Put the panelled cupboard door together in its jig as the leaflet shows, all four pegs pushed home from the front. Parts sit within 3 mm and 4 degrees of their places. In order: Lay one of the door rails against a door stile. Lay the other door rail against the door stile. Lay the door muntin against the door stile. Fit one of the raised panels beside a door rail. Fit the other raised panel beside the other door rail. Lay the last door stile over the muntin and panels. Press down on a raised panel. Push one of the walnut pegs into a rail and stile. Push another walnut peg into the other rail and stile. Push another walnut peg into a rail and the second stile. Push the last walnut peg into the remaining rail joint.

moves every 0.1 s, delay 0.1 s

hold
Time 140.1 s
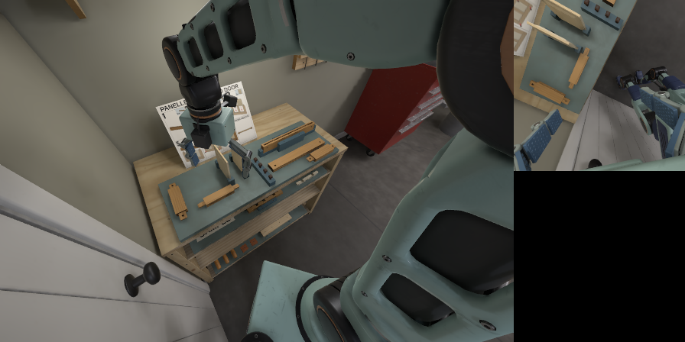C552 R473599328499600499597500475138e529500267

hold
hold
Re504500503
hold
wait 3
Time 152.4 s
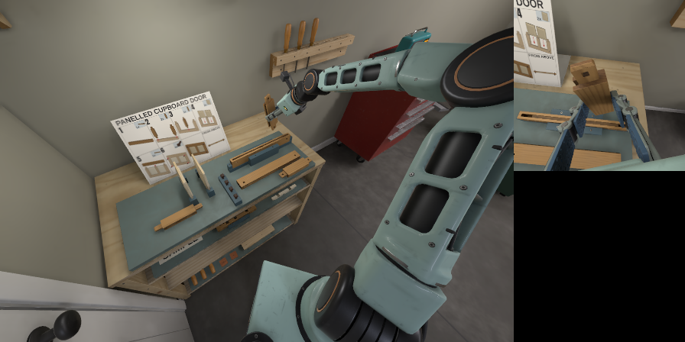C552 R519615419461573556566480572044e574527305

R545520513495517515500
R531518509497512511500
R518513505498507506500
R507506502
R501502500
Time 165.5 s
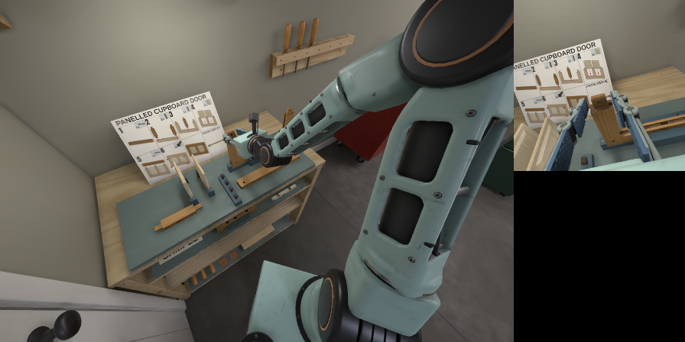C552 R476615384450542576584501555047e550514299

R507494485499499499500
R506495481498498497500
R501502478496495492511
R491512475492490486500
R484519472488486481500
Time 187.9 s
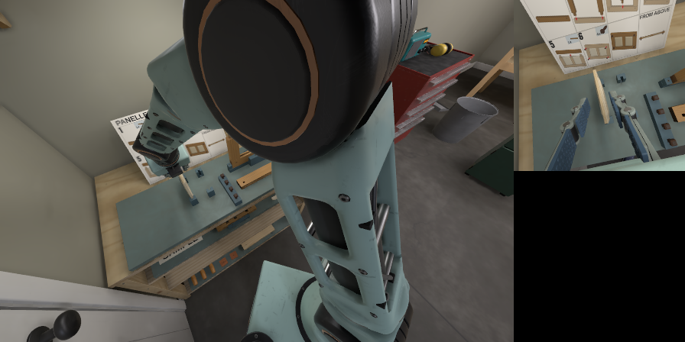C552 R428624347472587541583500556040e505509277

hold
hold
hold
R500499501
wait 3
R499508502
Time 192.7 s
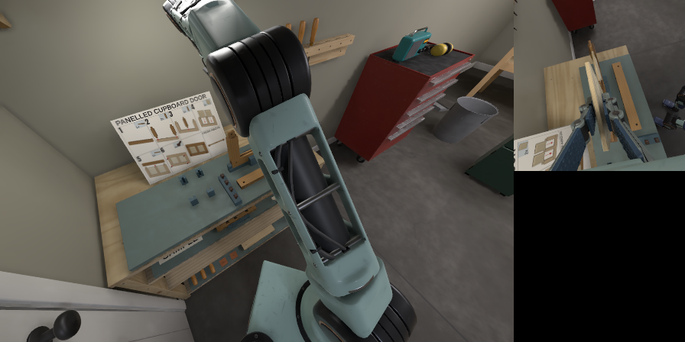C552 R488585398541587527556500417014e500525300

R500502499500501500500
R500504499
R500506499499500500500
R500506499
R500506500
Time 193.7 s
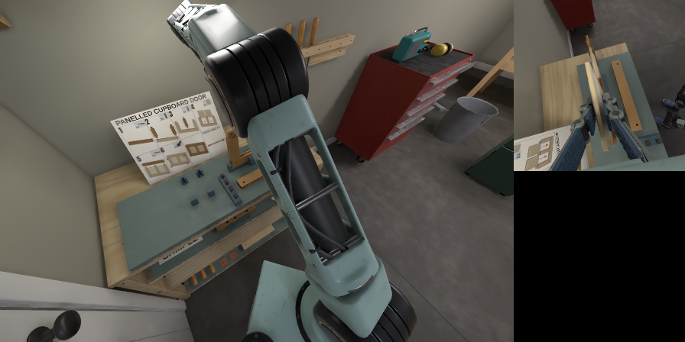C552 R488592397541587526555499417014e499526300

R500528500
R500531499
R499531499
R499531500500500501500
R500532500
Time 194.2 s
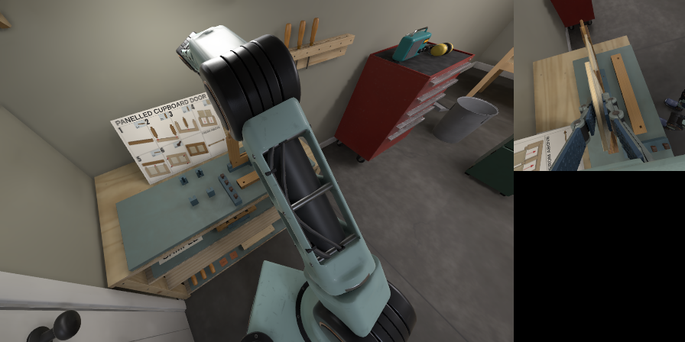C552 R488607397541587527555499417014e497528301

R501531500
R500531499
R499526499
R500520499
R500515500
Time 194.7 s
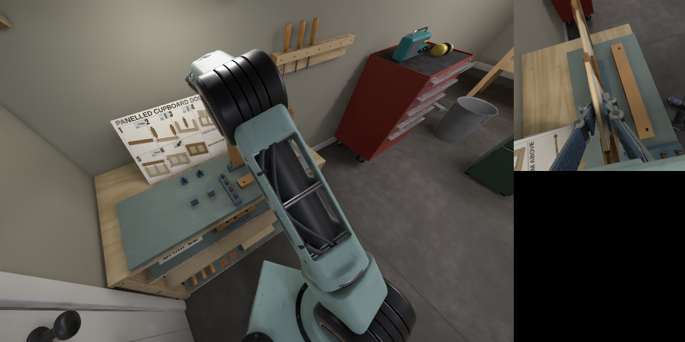C552 R488624397541587526555499416014e494532304

R500510500
R500507500
R500504500
R500502500
hold
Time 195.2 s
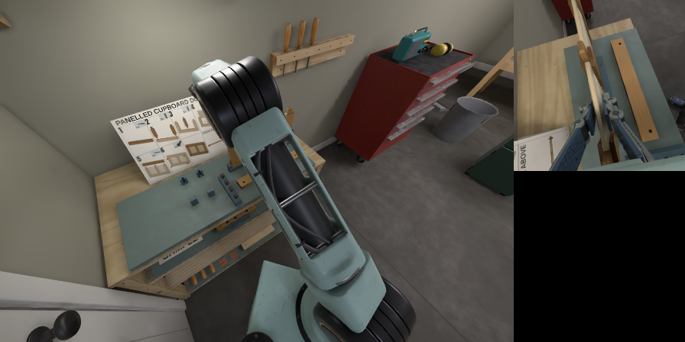C552 R488629397541587526555500416014e493534305

hold
R500501500500500500526
hold
hold
hold
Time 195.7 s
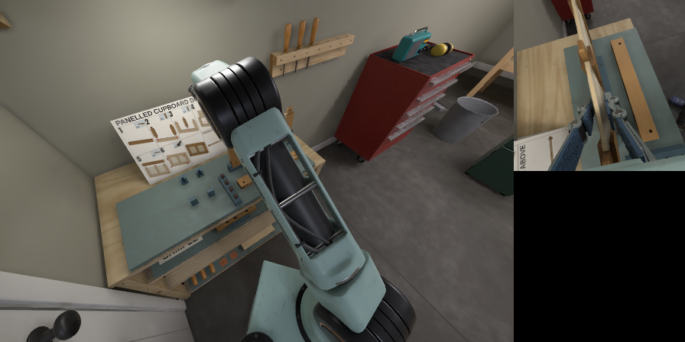C552 R488630397541587526555500416027e493534305

hold
hold
R500497499
R498490499
R496482498
R494475496
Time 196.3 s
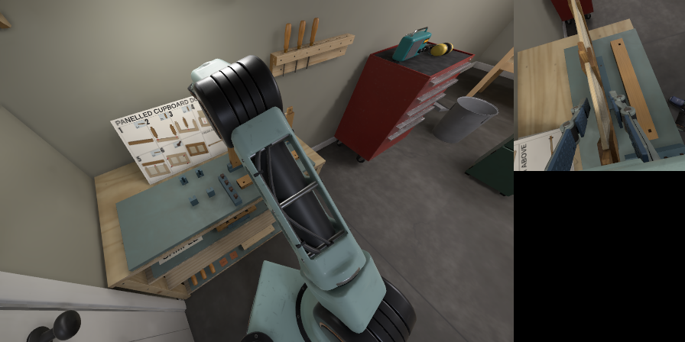C552 R488628397541587527555500416040e493533304

R494471496
R496470496500500501500
R503472494498501503523
R516475492497501507500
R527483489495501510500
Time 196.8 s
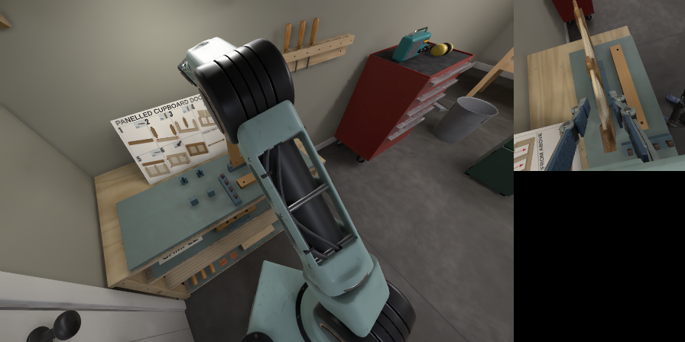C552 R486613394539588526555500416040e497527300

R533492485493501510500
R535506484491501509500
R536522486490501509500
R535536491490501509500
R533547495491501509500
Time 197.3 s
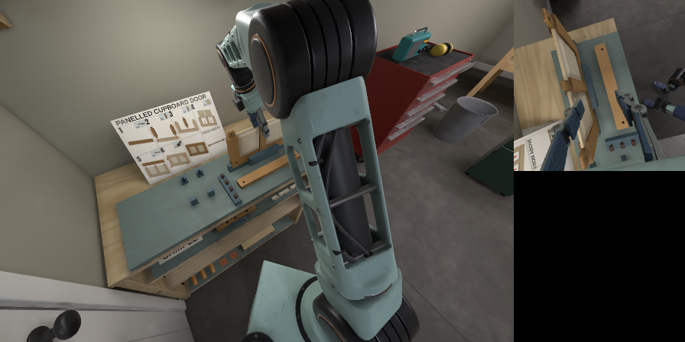C552 R503612387523596513554499416063e512517298

R526552499493500509500
R521555502495499509500
R519554505496499509500
R516549507498499508500
R511538506499499506500
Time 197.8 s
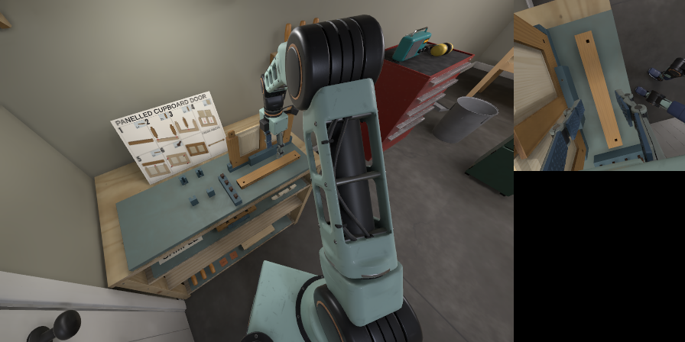C552 R517640387506600500554497416063e522525311

R507526503500499504500
R503513502
hold
hold
hold
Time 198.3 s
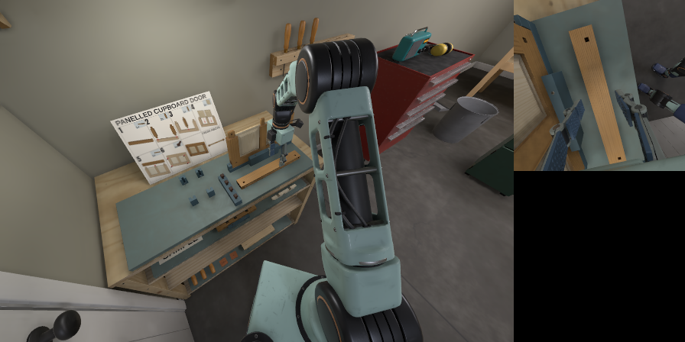C552 R520652389500600499555500417063e527531318

R500506500500500501500
R499512500
R499516500
R499516500
R500513500
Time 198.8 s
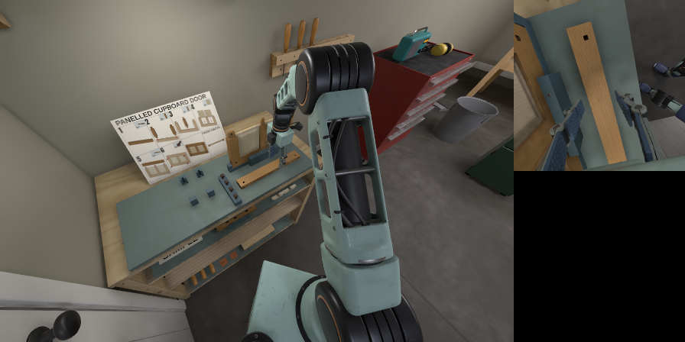C552 R520657389499600499555500417063e527533319

R500510500
hold
R500501500501500500460
R500500500501500500460
R500500500500500500460
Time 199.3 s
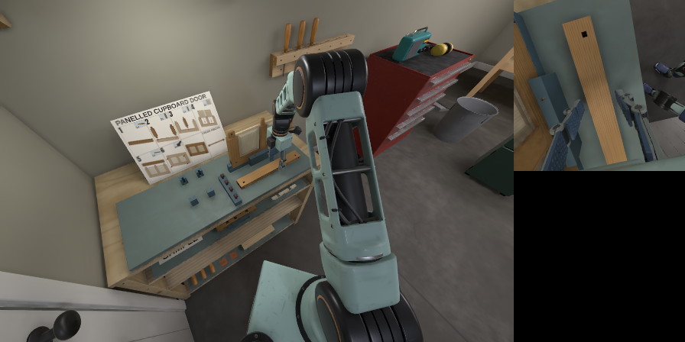C552 R520661389499600500555501417061e527535321

R500500500500500500460
R500500500500500500490
R500500500500500500490
R500499500500500500490
R500494500
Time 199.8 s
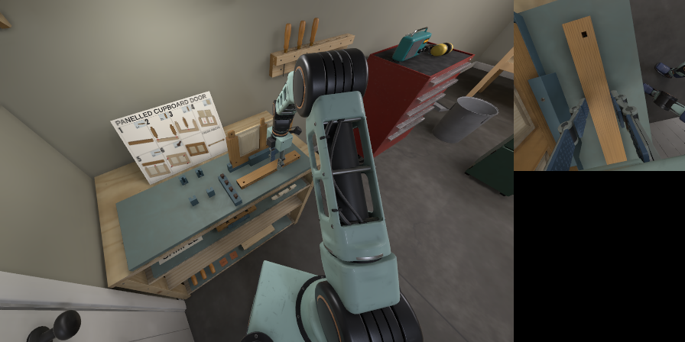C552 R520661389499600500555501417044e527535321

R500488500
R500482499502501500500
R500477499506501499500
R499474500514500500500
R499473500520499501500
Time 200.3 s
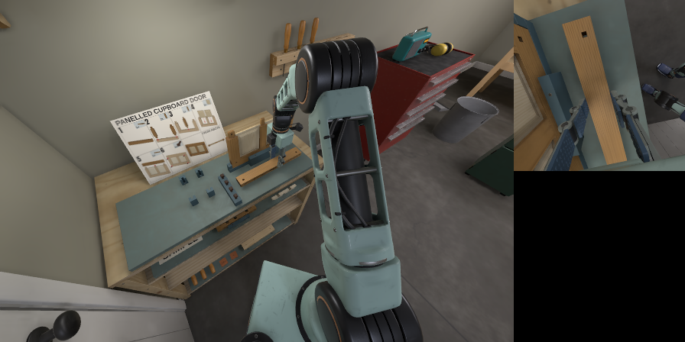C552 R520654389500600505555504416044e526530316

R500474500524498502500
R500475501525497503500
R499474501525496503500
R500472501526495503500
R500468500527494504500
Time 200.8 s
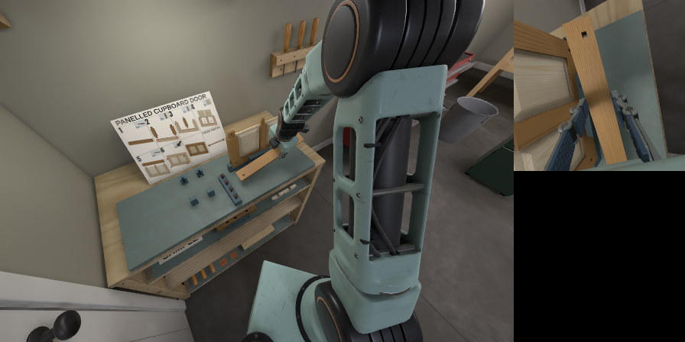C552 R520640389495588547557541429044e529513298

R501463500527494506500e529487481
R500458502525493511500
R497456504523492517500
R497456508520492523500
R496459511517491528500
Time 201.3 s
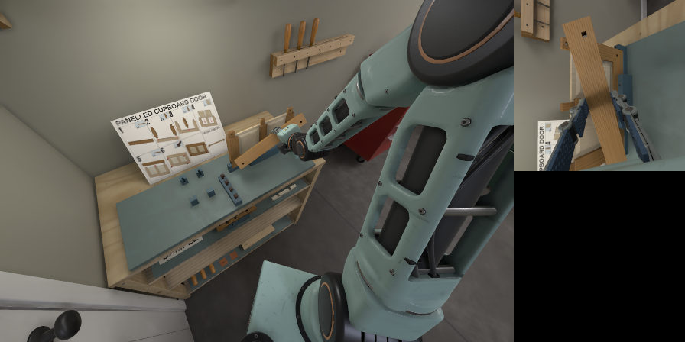C552 R520620390477554581552577464044e546507288

R495466517514490530500
R495473524513491530500e537529533
R494485530512493525500
R492496531510496518500
R493503524507499510500
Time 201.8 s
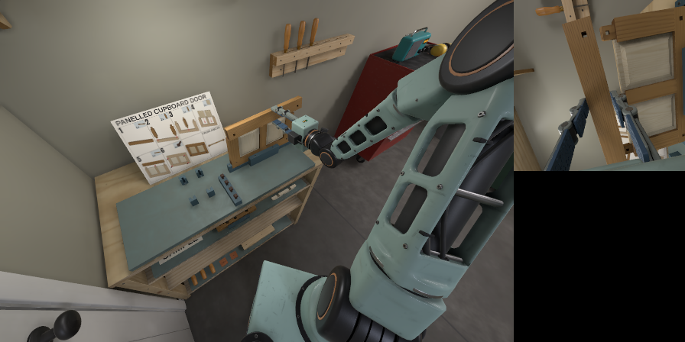C552 R517604400446511583509599493044e565519300

R494505515504500505500
R496504507
hold
R500500500
hold
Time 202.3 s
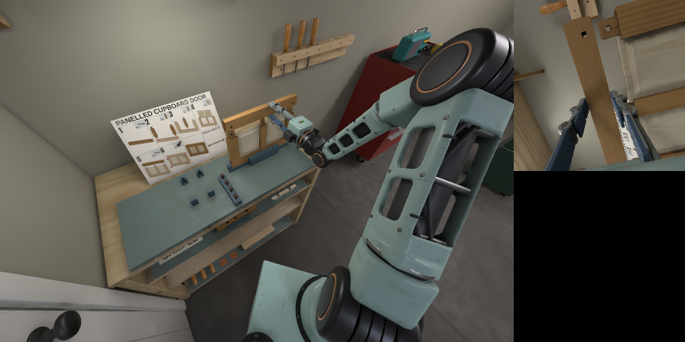C552 R515605407445500583499600500044e569528309

hold
R501501500501500501500
R501502500
R501503500
R501504500500501500500
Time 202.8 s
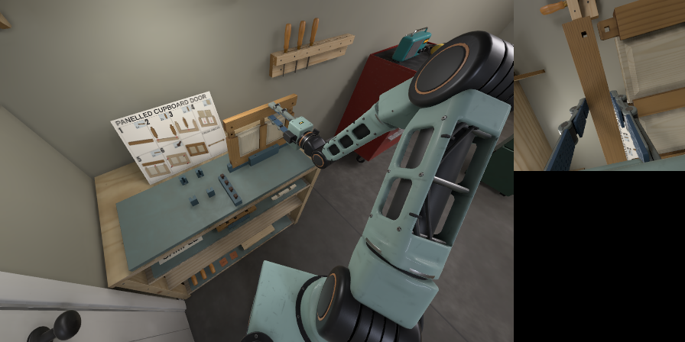C552 R515606407445499583499600500044e569529310

R501506500
R500506500
R500505500
R500505500
R500505500
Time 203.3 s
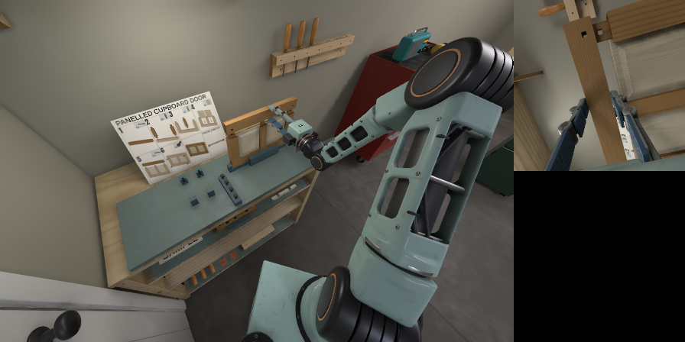C552 R515609407445499584499600500044e570531312

R500505500
R500505500
R500505500
R500505500
R500506500
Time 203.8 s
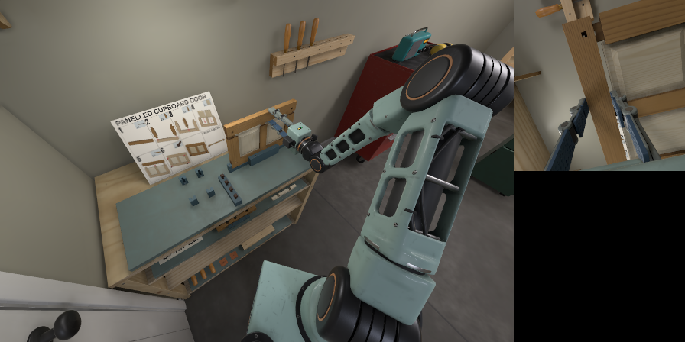C552 R515612407445499584499600500044e570533313

R500506500
R500505500
R500504500
R500503500
R500502500
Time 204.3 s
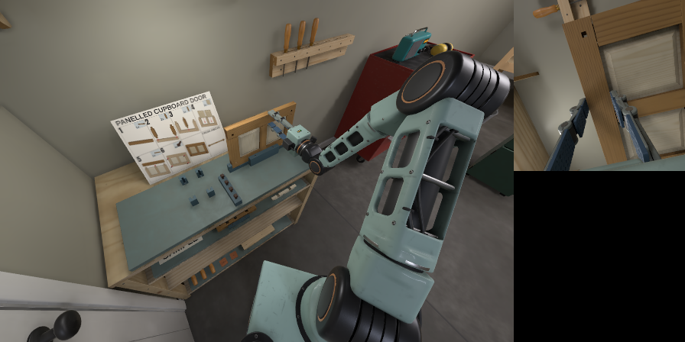C552 R515615407445499584499600500044e571536315

hold
hold
R501501500500500500511
hold
hold
hold
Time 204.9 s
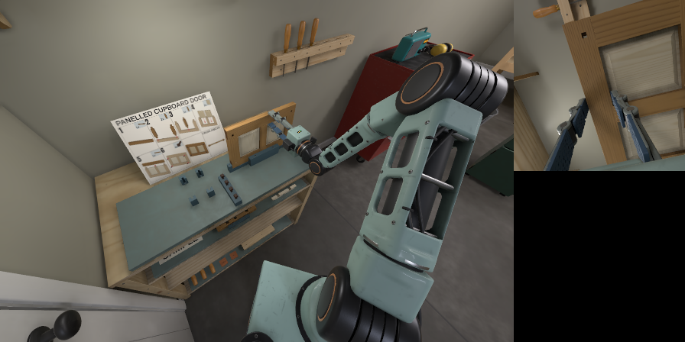C552 R515615407445499584499600501051e571536316

R500500498
R504500492
R507501487499501499500
R506505482495503498500
R500510479490504495473
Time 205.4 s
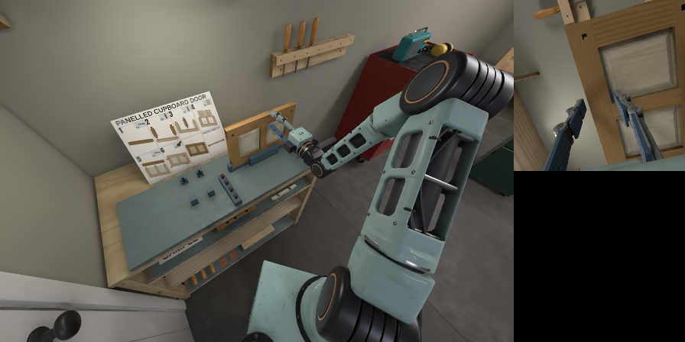C552 R517616404446500584500600500055e572535314

R490517477482505490500
R483524475475506487500
R478525474471504488500
R476524475470502489500
R475523476470501490500
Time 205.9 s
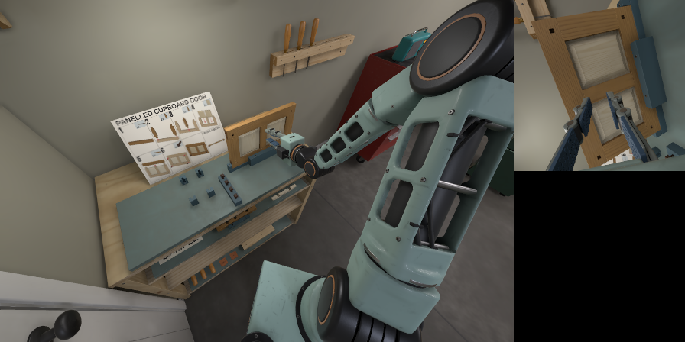C552 R511626391456538581515592464028e559518303

R474522476471499491500
R475522473471499491500
R475522467471498491500
R473522460470495493500
R475521457468492497500
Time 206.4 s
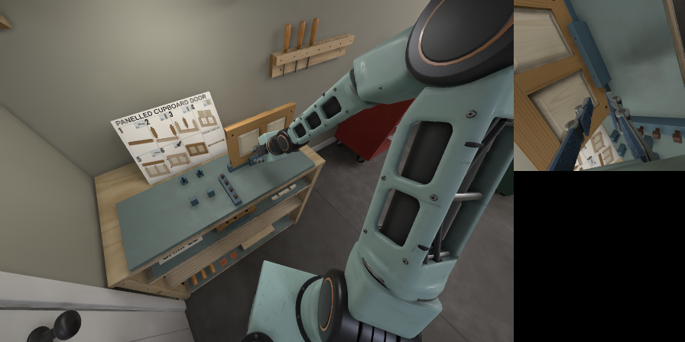C552 R496638376466581547529557423028e550512297

R474517453465487504500
R475511453465484512500e555558542
R480506457467484517500e553568540
R486504465472487518500
R490504474480490515500
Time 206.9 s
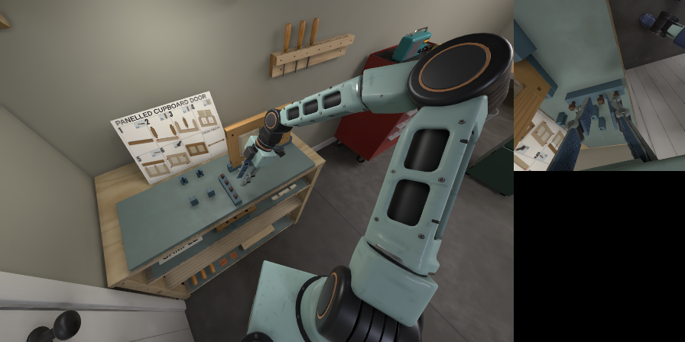C552 R483644352454587484547509412028e571535314

R494504485489494510500
R497503493495498505500
hold
hold
hold
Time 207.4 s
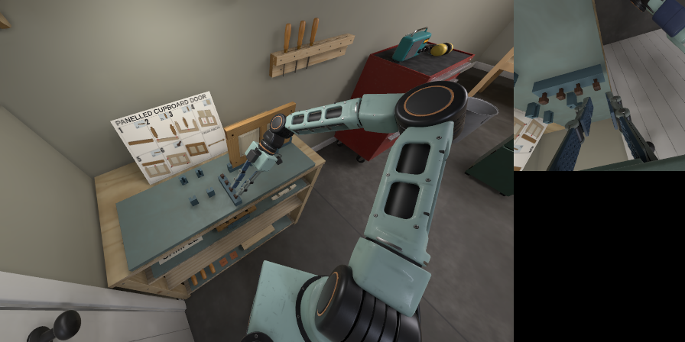C552 R480646344443574463555500416028e578550321

hold
R499505499500499500500
R497510497
R495513497
R495514497
R496512498
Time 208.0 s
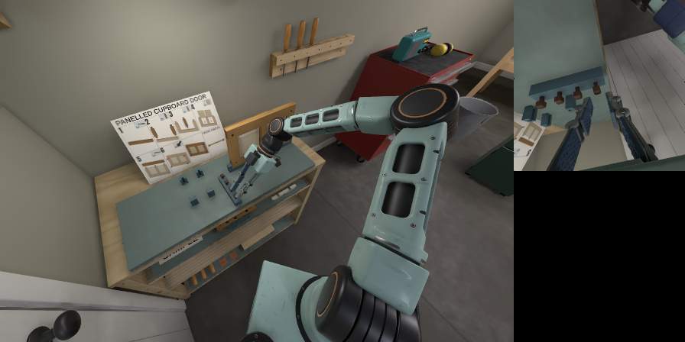C552 R479649344444574462555500417028e577552322

R498508498
R499504499
R500501500500500500472
hold
hold
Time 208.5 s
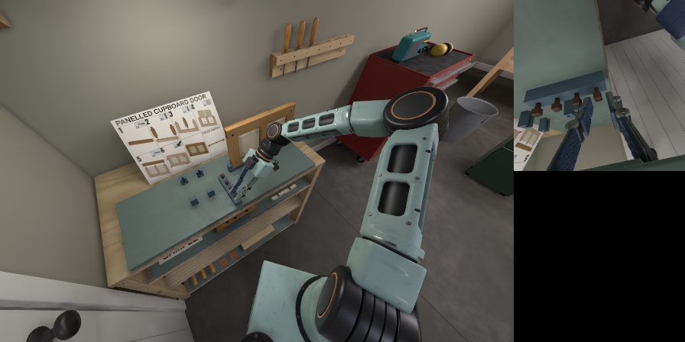C552 R478653343444574462555500417028e576554324

R500500500
hold
hold
R500499500
R500495500
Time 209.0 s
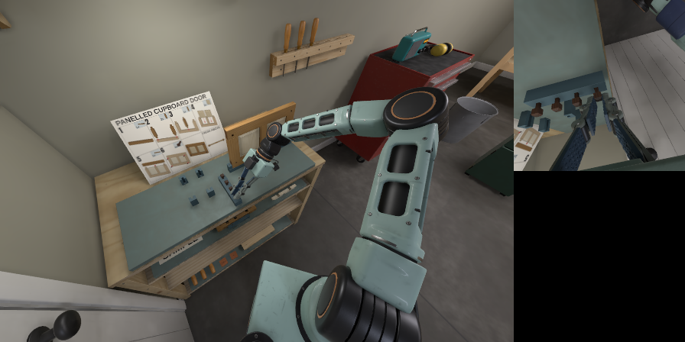C552 R478653343444574462555500417013e576554324

R500490500
R500483500e503492495
R501480500501500500500e504490493
R504482503506499500500
R507487505513497499500
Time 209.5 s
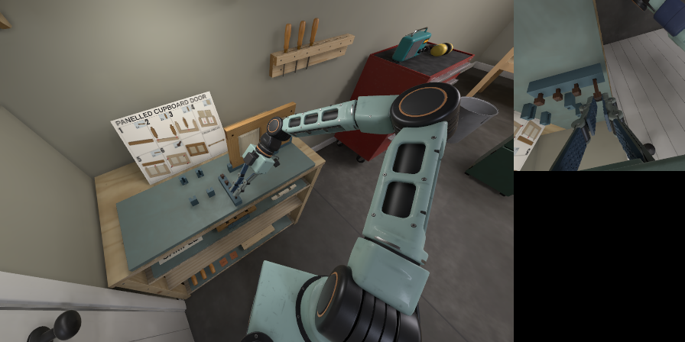C552 R478647343444574463555500417013e577550321

R511494510523495498500
R511501513531493498500
R508507516535492499500
R504511518537490499500
R502513519537486499500
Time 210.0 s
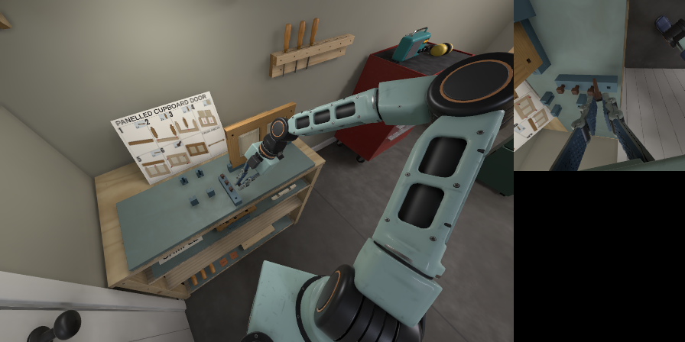C552 R483645349448585495563535431013e578534310

R501513519536483498500
R502511518534480497500
R503509517533477494500
R504507516532477490500
R504506517531478486500
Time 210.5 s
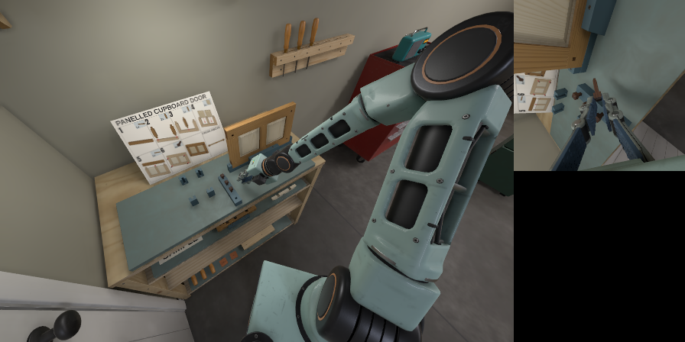C552 R484652359445577532579560490013e562524308

R503506518530480482500
R502506518529482480500
R501506516527485479500
R500506513523489480500
R499504510516493484500
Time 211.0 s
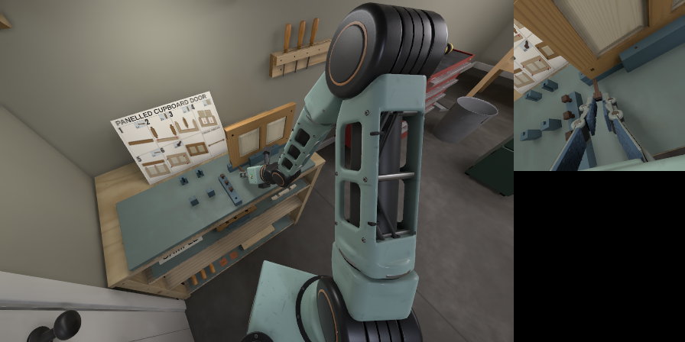C552 R485655367452570553585523547013e532522309

R498502508510496490500
R499501504505499495500
hold
hold
R500501500
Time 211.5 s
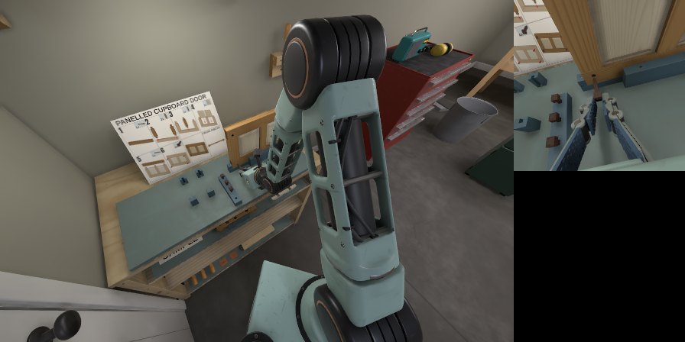C552 R485656370459567562584500555013e521523309

hold
hold
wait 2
R499501500
hold
R500500500
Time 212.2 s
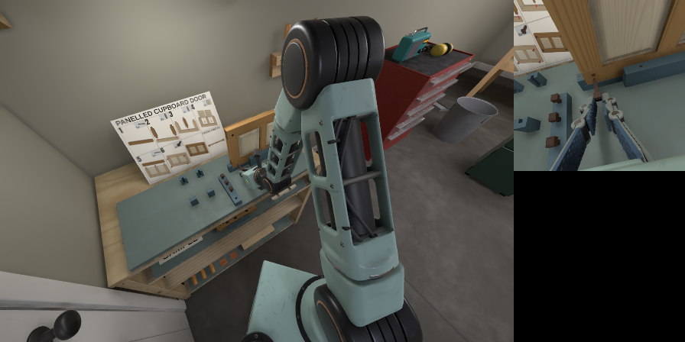C552 R485657370460567562584500555013e520523309

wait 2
R499499501
R498499503500500501500
R497499504
R497499505
R497499505
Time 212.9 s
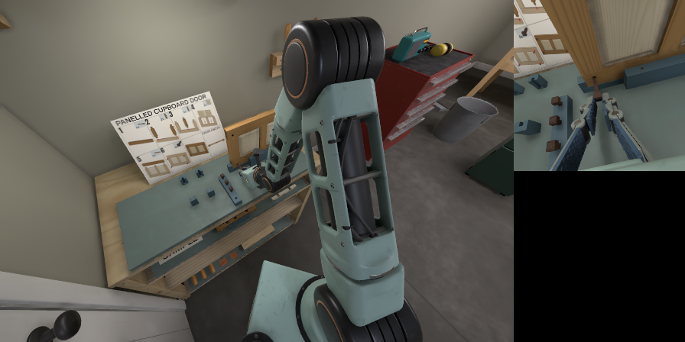C552 R484656372459567562584501555013e521524309

R497500504
R497501504
R497500505
R497500505
R497500505
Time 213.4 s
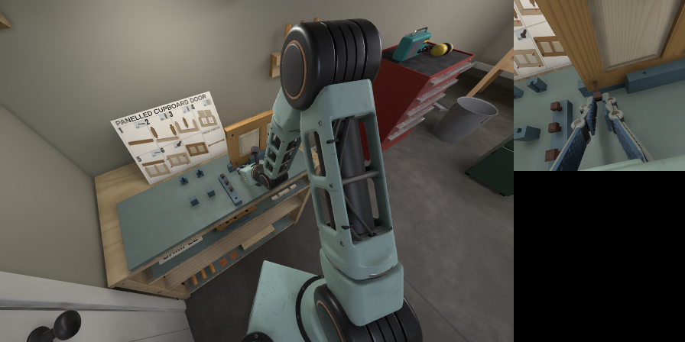C552 R482656374459567562584501555013e520524310

R497500505
R497500505
R497500504
R497500504
R496499505
